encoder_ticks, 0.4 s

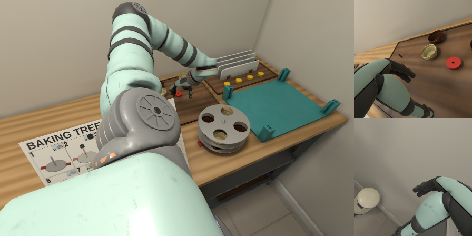R joints 5 90 26 92 -121 99 153, 402 -541 383, 0 0 -100, 100 0 0, 81, tips 13 -10 103, 18 89 104, 3 90 105. L joints 58 98 -92 99 -134 99 -50, 272 604 106, 6 7 -100, 77 -64 1, 63, tips 13 -3 105, 18 -79 106, 3 -78 105. Torso joints 363. Base. Head 67 48. Camera 35 72 612, 24 61 -75, 92 -39 -3
2107,3075,2343,3091,670,3173,3788,81,13,-10,103,18,89,104,3,90,105,2703,3167,999,3172,528,3176,1480,63,13,-3,105,18,-79,106,3,-78,105,363,0,0,2048,2814,2598

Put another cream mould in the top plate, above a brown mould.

2108,3075,2343,3091,670,3172,3788,81,13,-10,103,18,89,104,3,90,105,2611,3147,987,2952,651,3023,1348,68,13,1,105,18,-81,105,3,-79,105,363,0,0,2048,2814,2598
